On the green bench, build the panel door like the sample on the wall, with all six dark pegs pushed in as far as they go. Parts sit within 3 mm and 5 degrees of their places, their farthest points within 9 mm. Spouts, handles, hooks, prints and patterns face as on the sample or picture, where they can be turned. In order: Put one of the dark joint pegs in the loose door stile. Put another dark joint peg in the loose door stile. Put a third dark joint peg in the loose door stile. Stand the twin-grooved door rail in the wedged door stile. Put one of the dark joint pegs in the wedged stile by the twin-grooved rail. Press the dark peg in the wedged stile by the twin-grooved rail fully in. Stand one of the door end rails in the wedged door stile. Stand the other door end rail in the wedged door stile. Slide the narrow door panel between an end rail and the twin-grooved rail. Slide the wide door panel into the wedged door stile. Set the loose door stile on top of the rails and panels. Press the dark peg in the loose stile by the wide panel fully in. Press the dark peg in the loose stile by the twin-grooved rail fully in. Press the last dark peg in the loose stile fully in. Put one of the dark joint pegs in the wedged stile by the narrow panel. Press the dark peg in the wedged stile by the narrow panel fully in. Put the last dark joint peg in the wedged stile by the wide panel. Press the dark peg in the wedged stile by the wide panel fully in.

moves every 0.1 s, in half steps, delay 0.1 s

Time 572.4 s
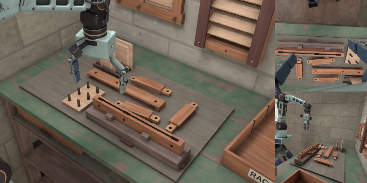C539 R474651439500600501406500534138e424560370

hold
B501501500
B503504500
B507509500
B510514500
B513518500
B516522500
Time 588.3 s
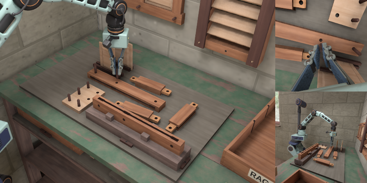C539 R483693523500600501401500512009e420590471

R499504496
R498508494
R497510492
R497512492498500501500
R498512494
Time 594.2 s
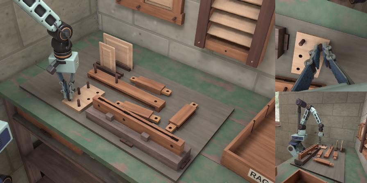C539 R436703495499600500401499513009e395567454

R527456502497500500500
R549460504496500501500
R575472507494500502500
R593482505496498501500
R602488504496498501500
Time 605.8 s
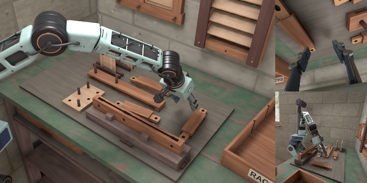C539 R549695474532586539423500563067e446603433

hold
hold
R510502490500496500500
R520500480500494500500
R532502467500492500500
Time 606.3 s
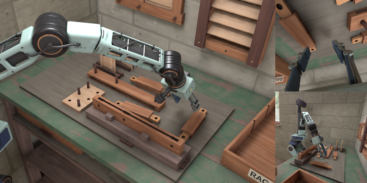C539 R551695472531586540421500561067e447606432

R537500460500488500500
R533502464500490500500
R523500474500494500500
R511500489
hold
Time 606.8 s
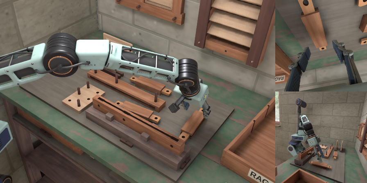C539 R558695464528587542417500555067e453617428

hold
hold
R500508500
R500518500
R500532500502498499500
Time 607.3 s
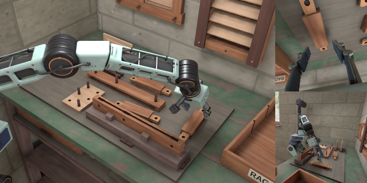C539 R558697464528587541417500556067e453618428

R501542502
R500544500
R500538500
R500526500
R500516500
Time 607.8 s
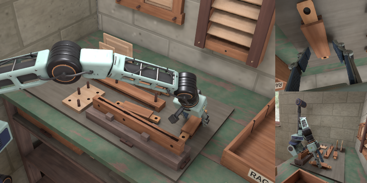C539 R558707464528586542416501555067e454622427

hold
hold
R500500500500500500460
R500500500500500500460
R500500500500500500460
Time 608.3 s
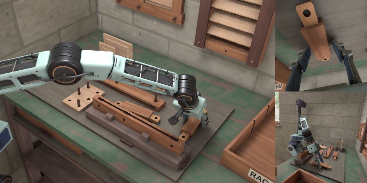C539 R558708464528586542416501555054e454623427

R500500500500500500460
R500500500500500500460
R500500500500500500490
R500500500500500500490
R500500500500500500490
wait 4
R500492500
R500484500
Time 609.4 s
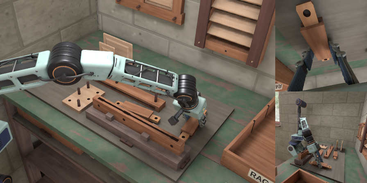C539 R558708464528586542416501555044e454622427

R499470498
R500462500
R500462500
R500470500
R500484500
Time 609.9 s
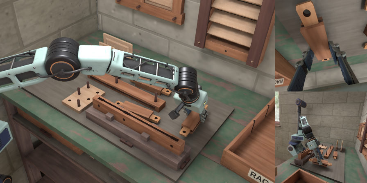C539 R558700464528586542416501555044e453619427

hold
hold
hold
R500492500e500494500
R500480500e500480500
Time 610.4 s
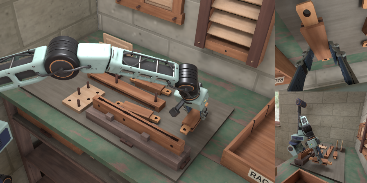C539 R558698464528586542416501555044e453618427

R500464500e501466502
R499452498e498456501
R500452500e498458501
R500454500e500460500
R500458500e500460500
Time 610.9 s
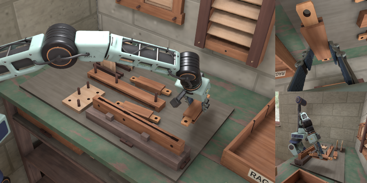C539 R558687464528586542416501555044e453609428

R500458500e500460500
R498464501e500462500
R498464501e500464500
R500466500e500466500
R500466500e500466500
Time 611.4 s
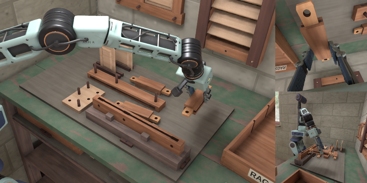C539 R558676464528586542416501555044e453597428

R500466500e500466500
R500464500e500464500
R500464500e500464500
R500472500e503466500
R500486500e503478500
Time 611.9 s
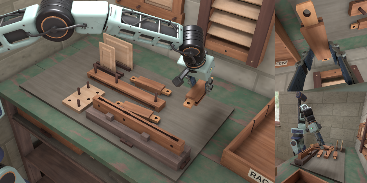C539 R558667464528586542416501555044e453589428

hold
hold
hold
hold
R496498498502504503500
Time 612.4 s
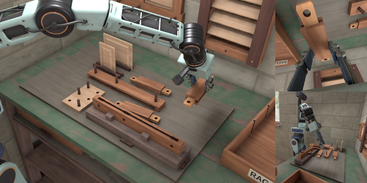C539 R558667464528586542416501555044e453586428

R489498499505508506500
R480500498509512511500
R473500495514516517500
R469502494518520519500
R468500495519524521500
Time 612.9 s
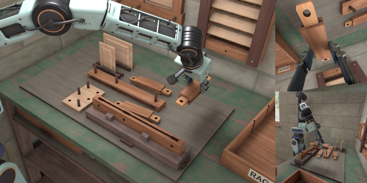C539 R553667463525585547424487563044e452584426

R466498496519524521500
R468498498517524522500
R469498496517526522500
R471500495517526522500
R472498497519524521500
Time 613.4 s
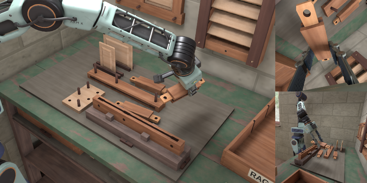C539 R544667462521580556446462575044e449578420

R473498495519524521500
R475496497517526522500
R475494497517526522500
R473496498516526520500
R475498497516526520500
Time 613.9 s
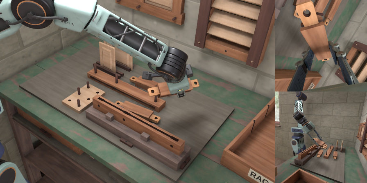C539 R536666461520573565478439576044e446573414

R478496497516526520500
R478496497517526522500
R478496497517526522500
R478496497516524520500
R478496497516524520500
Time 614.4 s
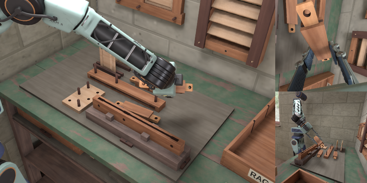C539 R531665461523567570507427568044e443569411

R478494497517526522500
R478496497515526522500
R478498497515526522500
R478496497515526522500
R478496495516526523500
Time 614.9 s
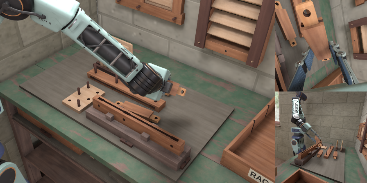C539 R525665460528562573537422551044e439565407

R479496496516526523500
R478498497515526522500
R478498497515524522500
R478498497516524523500
R478498495516526523500
